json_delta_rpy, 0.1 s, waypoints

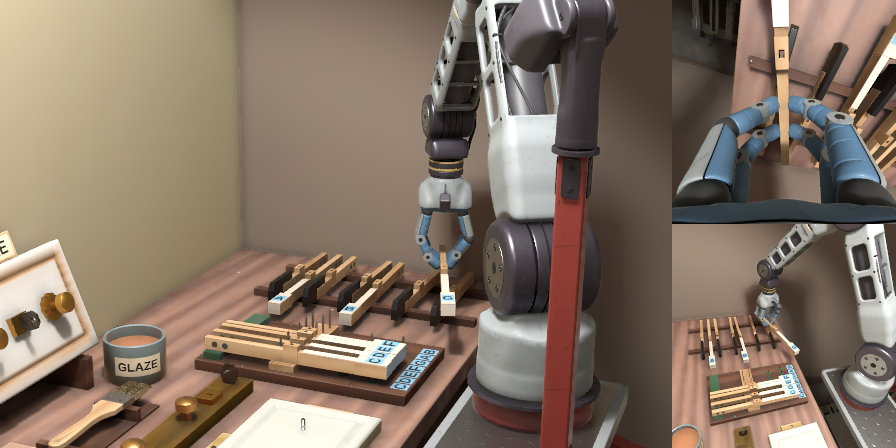R 553 -414 103, 0 0 -100, 95 32 0, 5, tips 19 -11 146, 18 11 147, -18 11 146, -18 -11 146. Camera 11 1376 708, 37 -89 -28, -92 -39 1

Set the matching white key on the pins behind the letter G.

{"arm": {"position": {"x": 60.3, "y": 84.4, "z": 1.8}, "rotation": {"roll": 0.3, "pitch": -0.4, "yaw": 22.9}, "grip": 0.00, "thumb": {"thumb_x": 0.0, "thumb_y": 17.5, "thumb_z": -8.9}, "index": {"index_x": 0.0, "index_y": -25.9, "index_z": -14.1}, "middle": {"middle_x": 0.0, "middle_y": -25.7, "middle_z": -13.9}, "ring": {"ring_x": 0.0, "ring_y": 25.7, "ring_z": -13.9}}}
